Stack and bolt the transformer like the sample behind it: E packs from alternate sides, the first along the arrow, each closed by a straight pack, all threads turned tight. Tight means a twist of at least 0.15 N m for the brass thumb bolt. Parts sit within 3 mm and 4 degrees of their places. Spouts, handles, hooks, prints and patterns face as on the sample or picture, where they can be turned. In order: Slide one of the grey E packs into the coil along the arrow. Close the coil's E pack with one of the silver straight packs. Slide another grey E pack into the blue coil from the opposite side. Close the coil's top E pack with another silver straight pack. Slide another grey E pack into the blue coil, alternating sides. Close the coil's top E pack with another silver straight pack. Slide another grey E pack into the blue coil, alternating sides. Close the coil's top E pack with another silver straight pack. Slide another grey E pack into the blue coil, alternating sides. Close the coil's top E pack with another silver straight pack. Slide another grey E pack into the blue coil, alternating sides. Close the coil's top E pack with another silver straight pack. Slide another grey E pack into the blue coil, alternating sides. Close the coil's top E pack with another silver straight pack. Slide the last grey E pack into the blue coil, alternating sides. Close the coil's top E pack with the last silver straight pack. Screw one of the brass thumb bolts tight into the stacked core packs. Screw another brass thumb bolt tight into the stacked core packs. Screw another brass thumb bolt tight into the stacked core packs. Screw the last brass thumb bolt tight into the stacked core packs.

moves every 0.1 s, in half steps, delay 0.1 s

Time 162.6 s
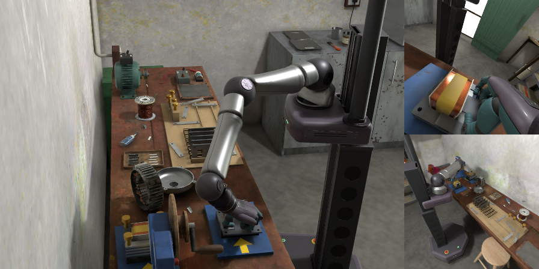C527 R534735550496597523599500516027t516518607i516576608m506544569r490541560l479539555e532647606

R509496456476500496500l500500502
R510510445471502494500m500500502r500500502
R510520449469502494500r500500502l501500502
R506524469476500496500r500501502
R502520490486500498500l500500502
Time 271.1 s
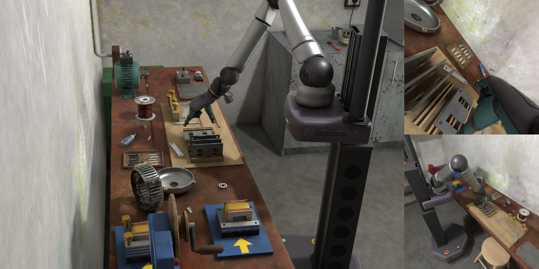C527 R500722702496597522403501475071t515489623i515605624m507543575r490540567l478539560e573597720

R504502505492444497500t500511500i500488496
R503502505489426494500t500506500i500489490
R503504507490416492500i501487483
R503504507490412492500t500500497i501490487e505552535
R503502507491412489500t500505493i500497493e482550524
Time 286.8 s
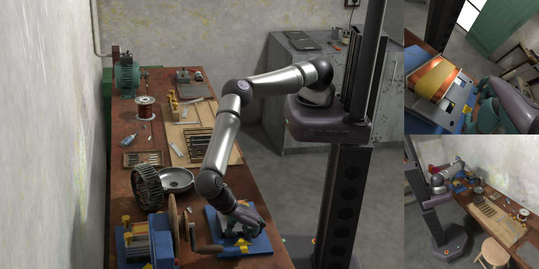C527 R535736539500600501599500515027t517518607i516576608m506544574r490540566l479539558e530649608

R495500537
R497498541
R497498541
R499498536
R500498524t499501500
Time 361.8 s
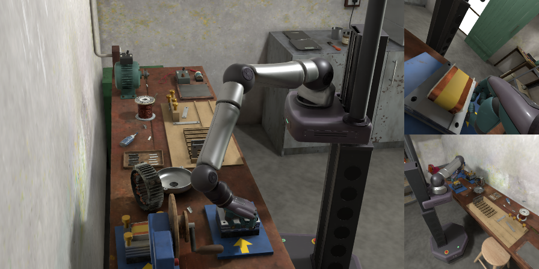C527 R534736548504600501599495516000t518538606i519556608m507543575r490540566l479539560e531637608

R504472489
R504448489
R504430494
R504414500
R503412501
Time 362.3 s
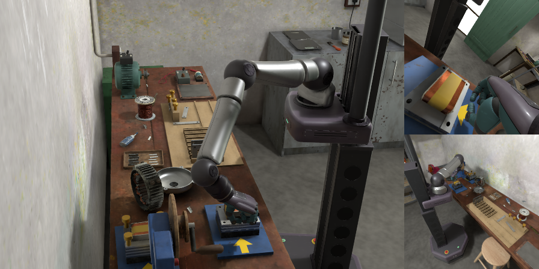C527 R535728546504600501599495516000t518538606i519556608m507543575r490540566l479539560e532633609

R503436503
R501466502
hold
hold
hold
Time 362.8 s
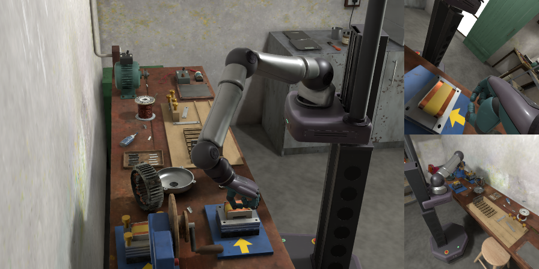C527 R535716546504600501599496516000t518538606i519556608m507543575r490540566l479539560e532625611

hold
Rt500494506i498509505m499501504r500500501
Rt499472516i497530510m498513523r499499512l500499506
Rt499444511i499556505m497546539r497523541l499506528
Rt497439496i500554497m497577529r496566545l495539544
Rt496457487i504534492m500573507r498582525l488577524
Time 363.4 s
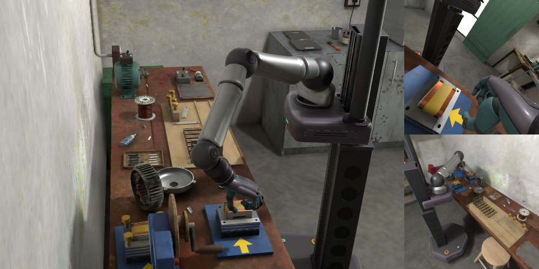C527 R535716546504600501599495516049t517509622i516588619m504558601r489541584l479538570e532626611

Rt498479487i505520491r500565497l492577494
Rt501492493m501515494l495545479
Rt501497496m500503498r501512493l501514487
R502498504499502503500t501498497r500505497l501504495
R499498516500510504500t500499499l500503496
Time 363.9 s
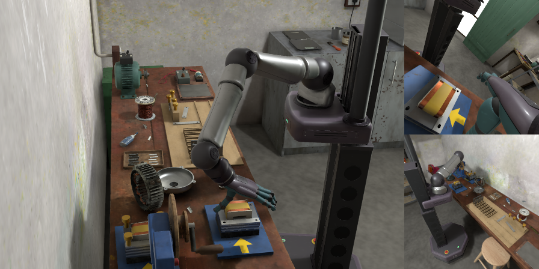C527 R535716546505600501599495516096t515464607i521629608m504630609r487628606l469622587e532626611

R493498536498522505500
R483498569496542511500i500500499e485432582
R476496601491562515500e486406619
R471496628488580521500
R468496642484592523500
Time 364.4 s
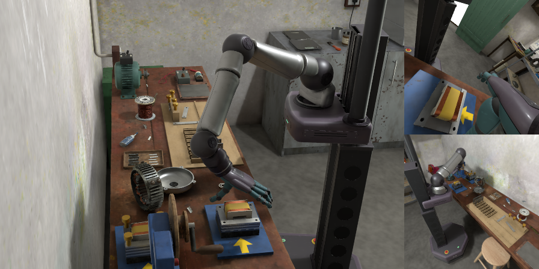C527 R531716556498600498600502493096t515464606i521629607m504630608r487631604l470623585e530615623

R466496647480596523500
R466498647475594522500
R466498647472582521500
R466498647471568518500
R465498648468550512500
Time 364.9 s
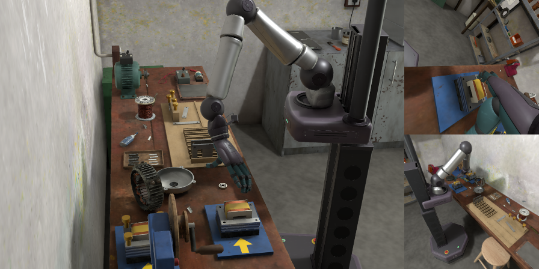C527 R522716587477597491570510429096t515464606i521629607m504630608r487631604l470623585e534595662

R460498648468534506500
R458498649469514499500e559564686
R457498650472496493500
R457496650475482485500
R454494649479474479500
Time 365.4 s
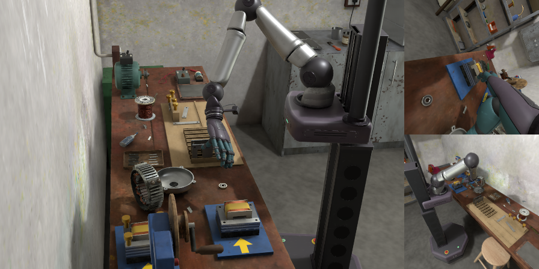C527 R513715619471592474551492415096t515464606i521629607m504630608r487631604l470623585e545606706

R453490651486470474500
R451488652492470468500
R451486652498478466500
R451486652504488465500
R454488653509504467500
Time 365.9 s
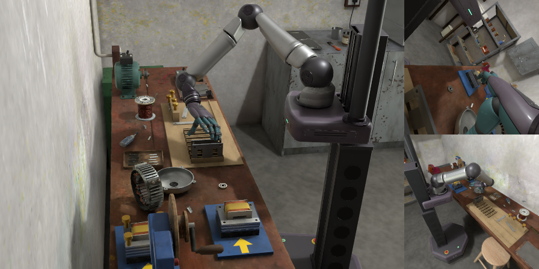C527 R503713652496591460563471428096t515464606i521629607m504630608r487631604l470623585e547617716

R454492653513516472500
R455496655515532475500
R455500655517546479500
R457504656517558485500
R458508653517564490500
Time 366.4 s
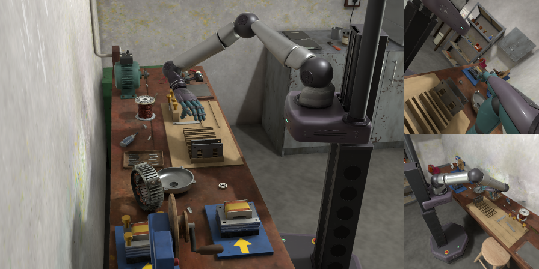C527 R492712686510593466544465418096t515464606i521629607m504630608r487631604l470623585e545626719

R458518649515564495500
R460530639512560497500
R472556607509550500500
R482574570507538501500
R491572533504522500500
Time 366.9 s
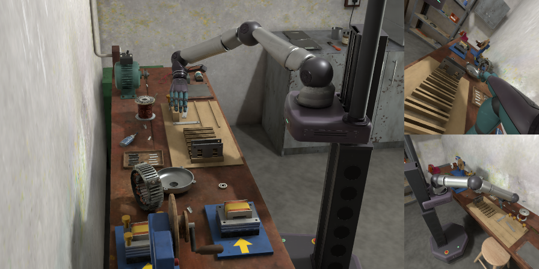C527 R483717719500596472501472404096t515464606i521629607m504630608r487631604l470623585e550636726

R495554509
R499530498
hold
hold
hold
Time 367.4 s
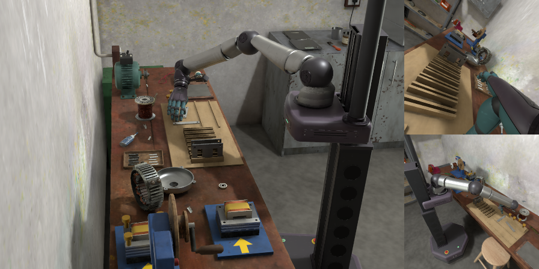C527 R481729723498596474491474404096t515464606i521629607m504630608r487631604l470623585e549644727

hold
hold
R501498497
R502498495
hold
hold
R501498497
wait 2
R501482497t500505505i500495505m500495505r500495505l502495506
R503462497500502500500
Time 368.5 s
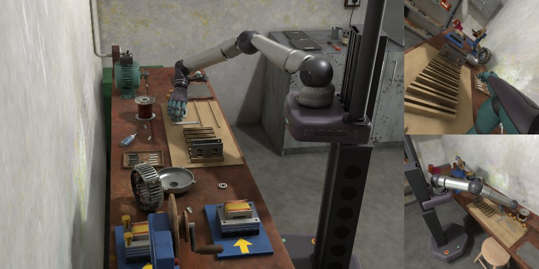C527 R481729722498597474491474404096t515464606i521629607m504630608r487631604l470623585e549644727

R510430484500510500500m500495504r500495504
R520412467501522502500t500503503i500495504m500495504r500495504
R533422443501538502500t500503502e576366511
R544448423500552500500t500503502
R547474415494556487500t500501500m500499500
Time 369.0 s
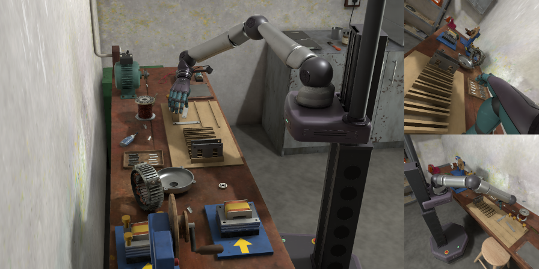C527 R483715718494597475480474405096t515470613i521622614m504622615r487623611l472618592e558626729

R544490418488556470500t500507504i500496502m500497501
R535498429479548455500t500501500i500499500m500499500
R530502440471542447500t500506503i500496502m500498501
R526502446462536445500t500497498i500502499m500502499
R526502451458534447500
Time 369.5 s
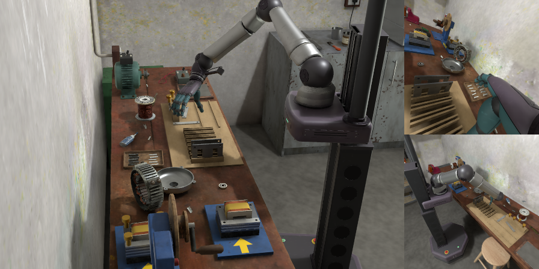C527 R493712701506594467439477424096t515475615i521619615m504620616r487622612l472618592e566611726

R526504451452534449500
R528506450450534453500
R531506448445534457500
R535508447442534460500
R538514448440534466500
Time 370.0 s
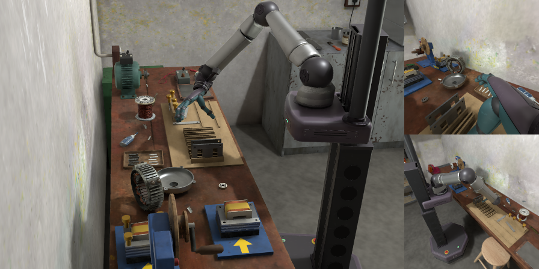C527 R499712688525569432414483451096t515472614i521621614m504622615r487622612l472618592e564617729

R541524450440532470500
R533530472445528477500
R520532500458522484500
R508526516473514490500
R501514513487508495500
